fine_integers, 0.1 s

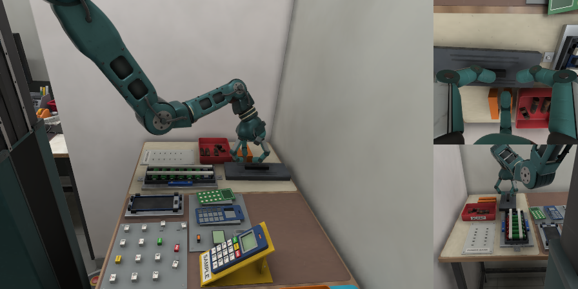R 526 144 49, -1 0 -100, -84 54 1, 38, tips 0 -27 137, 24 14 137, -24 14 136. Base. Camera 280 -575 496, 17 87 -46, 99 -16 5
52610,14380,4866,14948,-27511,-46,3808,0,-2723,13667,2389,1379,13655,-2356,1360,13621,0,0,0

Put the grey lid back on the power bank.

56121,14252,4032,14973,-27591,13,3806,0,-2718,13673,2378,1362,13656,-2319,1397,13629,6,-1,0
